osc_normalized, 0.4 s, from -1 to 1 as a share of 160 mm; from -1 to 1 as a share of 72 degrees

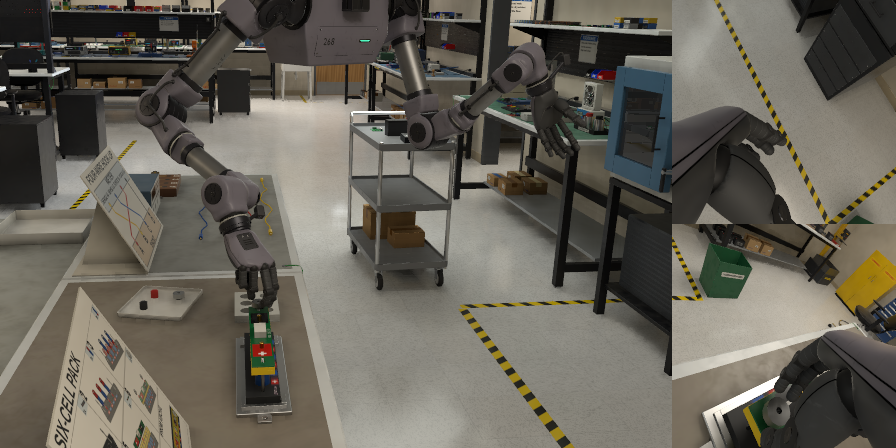R 296 -448 112, -1 -1 -100, 100 -7 0, 36, tips 15 21 124, 23 72 125, 5 72 125, -11 40 65, -27 38 59. L 526 348 388, 81 -4 -59, 45 -61 66, 96, tips 15 12 123, 26 -105 124, 5 -106 125, -16 -106 122, -40 -102 103. Base. Camera 1371 -1272 672, -69 67 -29, 69 72 2

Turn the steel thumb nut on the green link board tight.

[-0.005, -0.004, 0.002, -0.002, 0.005, 0.483, 0.26, 0.000, 0.000, 0.000, 0.000, 0.000, 0.000, 0.000, 0.000, 0.000, 0.001, -0.001, 0.006, 0.000, 0.000, 0.000, 0.000, 0.000, 0.000, 0.000, 0.000, 0.000, -1.00, 0.000, 0.000, 0.000, 0.000, 0.000, 0.000, 0.000, 0.000, 0.000, 0.000, 0.000, 0.000, 0.000, 0.000, 0.000, 0.000, 0.000, 0.000]
